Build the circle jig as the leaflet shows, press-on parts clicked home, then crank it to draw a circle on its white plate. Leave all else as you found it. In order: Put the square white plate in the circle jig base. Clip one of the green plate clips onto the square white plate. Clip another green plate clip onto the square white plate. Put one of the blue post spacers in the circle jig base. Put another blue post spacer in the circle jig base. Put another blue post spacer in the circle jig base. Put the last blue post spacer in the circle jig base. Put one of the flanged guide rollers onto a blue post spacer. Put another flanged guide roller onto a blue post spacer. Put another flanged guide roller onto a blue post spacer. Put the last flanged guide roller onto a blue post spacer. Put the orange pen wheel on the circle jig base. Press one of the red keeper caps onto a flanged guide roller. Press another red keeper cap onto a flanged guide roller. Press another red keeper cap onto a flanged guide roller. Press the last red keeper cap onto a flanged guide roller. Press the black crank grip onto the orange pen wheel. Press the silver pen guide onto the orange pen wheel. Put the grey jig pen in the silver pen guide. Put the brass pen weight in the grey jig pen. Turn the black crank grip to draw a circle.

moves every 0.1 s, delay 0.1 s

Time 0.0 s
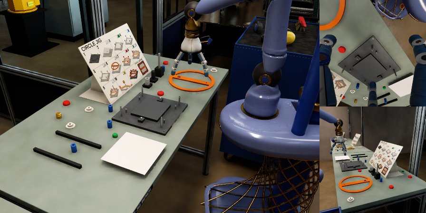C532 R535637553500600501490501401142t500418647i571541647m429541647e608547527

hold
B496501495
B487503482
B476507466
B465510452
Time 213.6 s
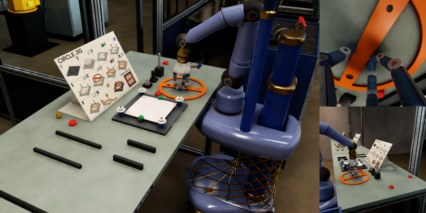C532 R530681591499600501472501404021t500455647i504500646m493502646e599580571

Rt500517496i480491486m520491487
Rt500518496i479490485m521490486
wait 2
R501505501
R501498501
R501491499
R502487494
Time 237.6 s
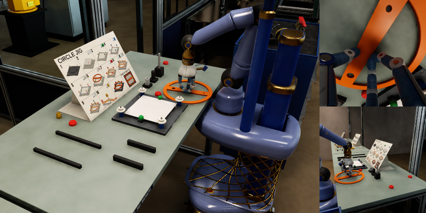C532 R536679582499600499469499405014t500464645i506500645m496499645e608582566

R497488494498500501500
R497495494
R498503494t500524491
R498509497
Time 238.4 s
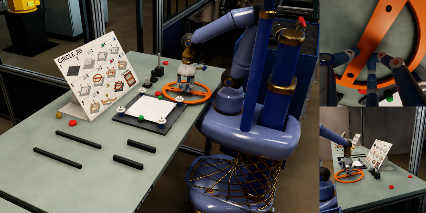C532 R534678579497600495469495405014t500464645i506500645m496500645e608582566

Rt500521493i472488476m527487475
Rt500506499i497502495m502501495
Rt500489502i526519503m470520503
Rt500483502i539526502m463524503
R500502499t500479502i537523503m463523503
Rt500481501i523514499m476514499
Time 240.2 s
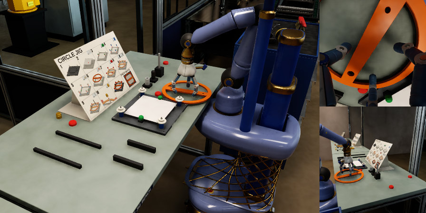C532 R535677578500600501469500405090t500446647i546527647m454526647e608582566

R500508500
R500510500
R500509500
R500505500
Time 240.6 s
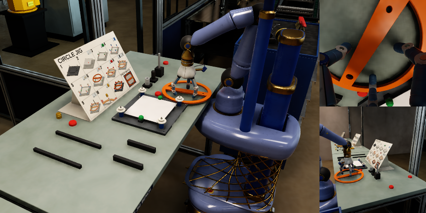C532 R534680578500600501469500405090t500446647i546527647m454526647e607581567

hold
hold
Rt500503500i498499500m502499500
Rt500505500i496498500m504498500
hold
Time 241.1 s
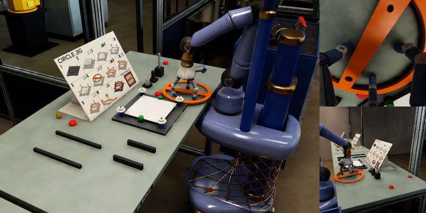C532 R534681578500600500469500405089t500448647i546526647m455526647e606581567

Rt500505500i496498500m504498500
Rt500505500i496497500m504497500
Rt500505500i496497500m504497500
Rt500500499i496497500m504497500
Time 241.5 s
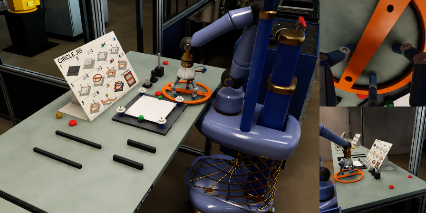C532 R534681578500600500469500405080t500453647i543525647m458524646e606581567

Rt500499500i496498500m504498500
Ri496498500m504498500
Ri496498500m504498500
Ri496498500m504498500
Ri496498500m504498500
Ri496498500m504498500
Ri496498500m504498500
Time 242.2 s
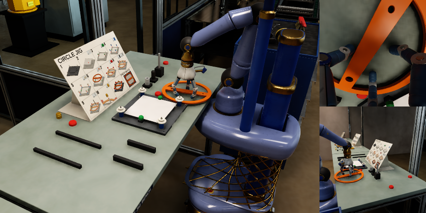C532 R534681578499600500469500405071t500453647i537521647m464520646e606581567

Ri496498500m504498500
Ri496498500m504498500
Ri496498500m504498500
Ri496497500m504498500
Ri496497500m504498500
Ri496497500m504498500
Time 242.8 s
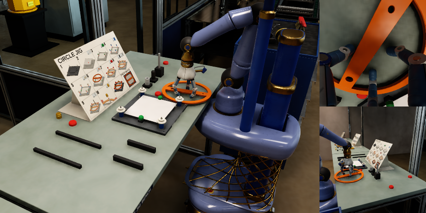C532 R534681578500600500469500405064t500453647i533519647m470518646e606581567

Ri496498500m504498500
Ri496498500m504498500
Ri496498500m504498500
Ri496498500m504498500
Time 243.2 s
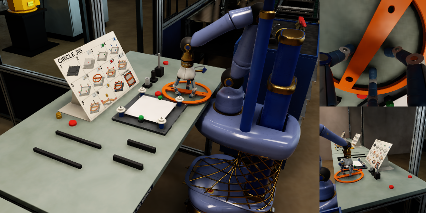C532 R534681578500600500469500405058t500453647i529517646m473516646e606581567

Ri496498500m504498500
Ri496498500m504497500
Ri496498500m504497500
Ri496498500m504497500
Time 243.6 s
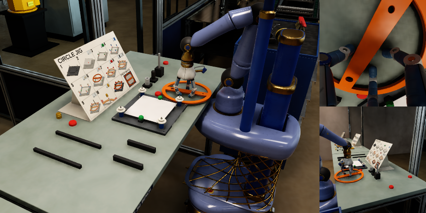C532 R534681578500600500469500405051t500453647i525514646m478513646e606581567

Ri496498500m504498500
Ri496498500m504498500
Ri496498500m504498500
Ri496498500m504498500
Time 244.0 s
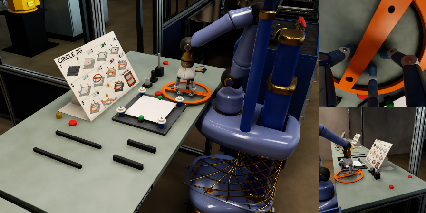C532 R534681578500600500469500405045t500453647i520512646m482510646e606581567

Ri496498500m504498500
Ri496498500m504498500
Ri496498500m504498500
Ri496498500m504498500
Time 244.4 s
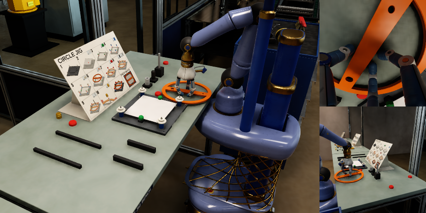C532 R534681578500600500469500405038t500453647i516510646m487508646e606581567

Ri496498500m504498500
Ri496497500m504498500
Ri496497500m504498500
Ri496497500m504497500
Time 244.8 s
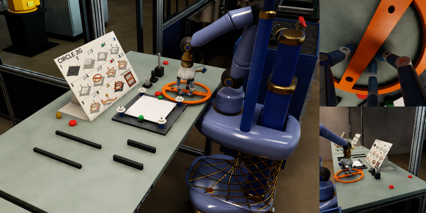C532 R534681578500600501469500405032t500453647i512507646m491506646e606581567

Ri496498500m504497500
Ri496498500
Ri496498500m503498500
Ri495497500m501500500
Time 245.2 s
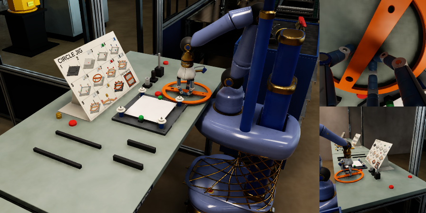C532 R534681578499600500469500405026t500453647i508504647m494503647e606581567

Rt500503500i496498498m504498498
Rt500507499i493496495m508496495
Rt500510498i490494492m512493492
hold
Rt500509499i488494494m513493493
hold
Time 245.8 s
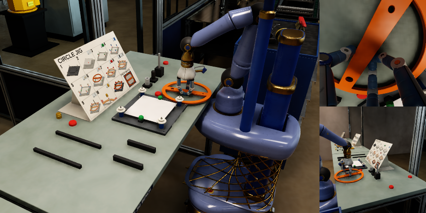C532 R534681578499600501469500405021t500456647i507502646m495502647e606581567

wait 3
Rt500517496i480490486m520489485
Rt500527491i470484473m530483472
Rt500531489i467482468m534481466
Rt500532489i466482468m535481466
hold
hold
R500497500
R500493501
R500491501
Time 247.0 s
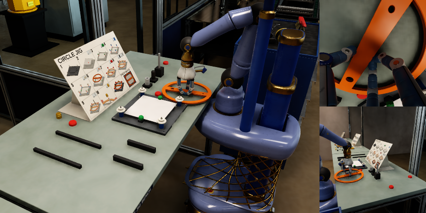C532 R534681578500600500469500405019t500458646i506502646m496502646e606581567

R500492501
R500494501
hold
hold
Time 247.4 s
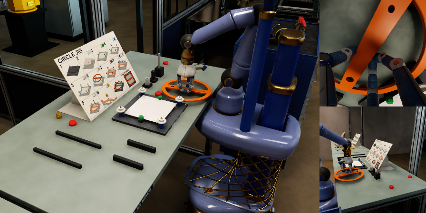C532 R534678579499600500469500405019t500458646i506502646m496502646e608582566

hold
R500495503
R500490506501500499500e501501495
R499484506502500499500
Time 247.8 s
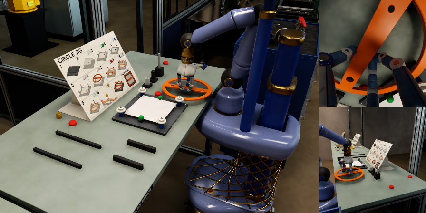C532 R535676580500600501469500405019t500458646i506502646m496502646e608582566

R499479504502500499500
R499475502502500498500
R495473497502500498500
R486481487502501499500
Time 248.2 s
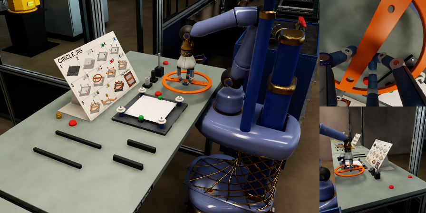C532 R534667581502600504469504405019t500458646i506502646m496502646e610582564

R478490477501502499500
R472496471500502500500
R470499469500502500500
R469500467499503500500
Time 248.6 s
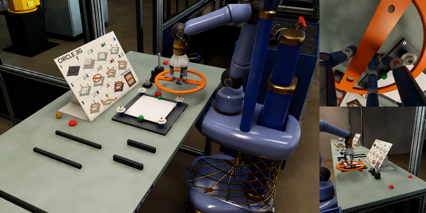C532 R524663571503600505467506406019t500458646i506502646m496502646e603581568

R469500467499503501500
R469500468499503501500
R469500468499503501500
R469500468500502501500
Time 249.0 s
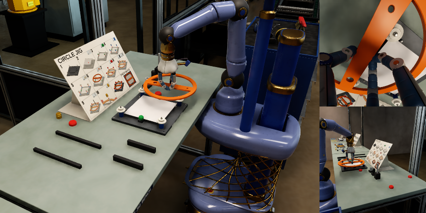C532 R510663556503600505462505408019t500458646i506502646m496502646e585579578

R471500468500502501500
R472500470499503501500
R475501473
R479502476500502500500
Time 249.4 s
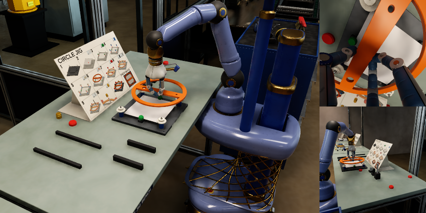C532 R497663543503600505459505409019t500458646i506502646m496502646e564584584

R483503478
R487505482499501501500
R491505486499501501500
R496502492
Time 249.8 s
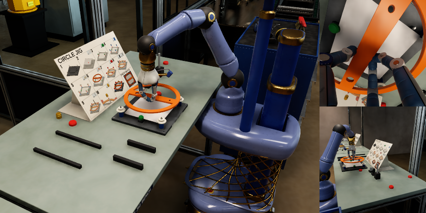C532 R490664534503600504457505410019t500458646i506502646m496502646e552589582

R499500497
hold
hold
R500502500
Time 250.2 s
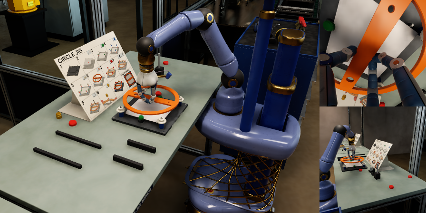C532 R489665533503600504456505410019t500458646i506502646m496502646e550590581

R500505500500500501500
R500507501
R501506501
R500506500
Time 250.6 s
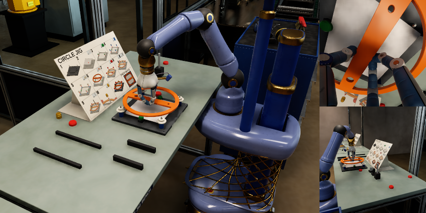C532 R489668533502600504456504410019t500458646i506502646m496502646e550590581

R500506500
R500506501
R500506501e497502504
R500503500
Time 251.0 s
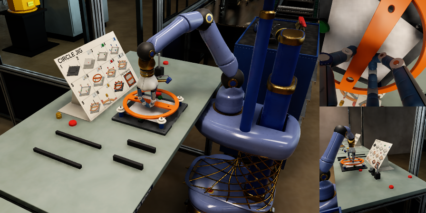C532 R489671533502600504456504410019t500458646i506502646m496502646e549591581

hold
hold
R500500500
R500501500t500519495i477488483m523487482
Rt500503500i496498498m504498498
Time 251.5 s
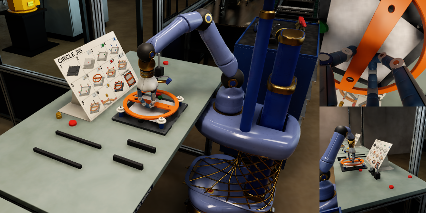C532 R489671533502600504456504410019t500458646i506502646m496502646e548591582

Rt500499500i501500500m499500500
Rt500499500i501501500m499501500
Rt500499499i501500499m499500499
Rt500498500i501501499m499501499
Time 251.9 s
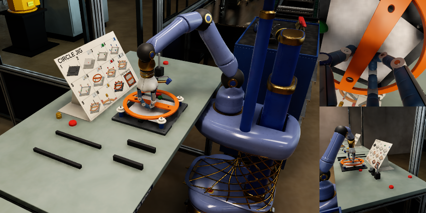C532 R489671533502600504456504410024t500456646i508503647m494503647e548591582

Rt500493500i508505499m491505499
Rt500487501i517511500m479512499
Rt500484500i526516500m470517499
Rt500486500i526516500m471517500
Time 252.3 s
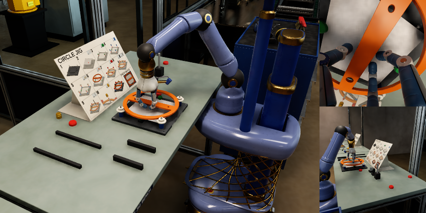C532 R489671533502600504456504410047t500446647i518510646m483510646e548591582

Rt500493500i519511500m481511501
Rt500499500
R500497500t500503500
R500490500t500504500
